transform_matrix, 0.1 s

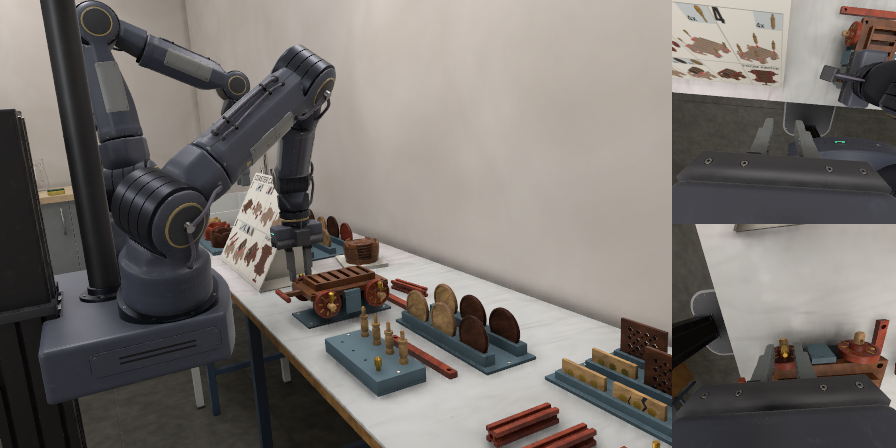R 385 103 77, 0 -1 -100, 100 -1 0, 26. L 319 263 292, 0 0 -100, -1 -100 0, 30. Base. Camera -44 -1048 440, 41 89 -20, 90 -43 -8
right matrix: 0.011 1.000 0.000 0.385 1.000 -0.011 -0.007 0.103 -0.007 0.000 -1.000 0.077; gripper: 0.026
left matrix: 1.000 -0.007 0.000 0.319 -0.007 -1.000 -0.001 0.263 0.000 0.001 -1.000 0.292; gripper: 0.030
base: 0.000 0.000 0.000

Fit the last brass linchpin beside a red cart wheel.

right matrix: 0.011 1.000 0.000 0.385 1.000 -0.011 -0.007 0.103 -0.007 0.000 -1.000 0.082
